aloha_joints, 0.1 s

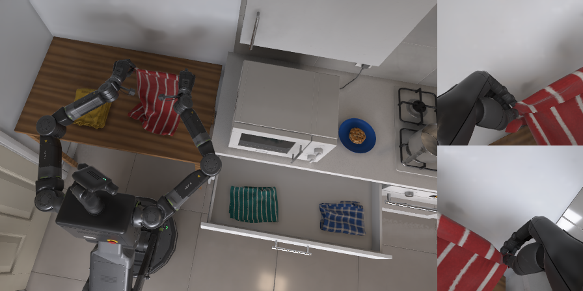R joints 111 43 -90 81 42 -40 63, 757 -228 1058, 61 12 -78, 79 -1 61, 0, tips 12 39 124, 24 49 125, 5 55 126, -10 43 56, -22 42 51. L joints 105 18 -81 72 30 -53 69, 762 32 1059, 60 -15 -78, -79 2 -61, 0, tips 14 -38 124, 21 -53 126, 3 -52 126, -13 -47 122, -28 -49 109. Torso joints 181. Base. Camera -76 -457 2441, 34 0 -94, 14 -99 5
[1.831, 0.323, -1.412, 1.264, 0.529, -0.931, 1.201, 0.00, 0.014, -0.038, 0.124, 0.021, -0.053, 0.126, 0.003, -0.052, 0.126, -0.013, -0.047, 0.122, -0.028, -0.049, 0.109, 1.929, 0.753, -1.579, 1.406, 0.733, -0.690, 1.097, 0.00, 0.012, 0.039, 0.124, 0.024, 0.049, 0.125, 0.005, 0.055, 0.126, -0.010, 0.043, 0.056, -0.022, 0.042, 0.051, 0.181, 0.000, 0.000, 0.000]

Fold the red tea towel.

[1.827, 0.296, -1.439, 1.188, 0.506, -0.863, 1.217, 0.00, 0.020, -0.076, 0.104, 0.019, -0.030, 0.115, 0.005, -0.041, 0.119, -0.013, -0.047, 0.122, -0.028, -0.049, 0.109, 1.908, 0.717, -1.576, 1.329, 0.724, -0.641, 1.083, 0.00, 0.020, 0.076, 0.104, 0.018, 0.032, 0.116, 0.005, 0.036, 0.115, -0.010, 0.043, 0.056, -0.021, 0.041, 0.052, 0.180, 0.000, 0.000, 0.000]
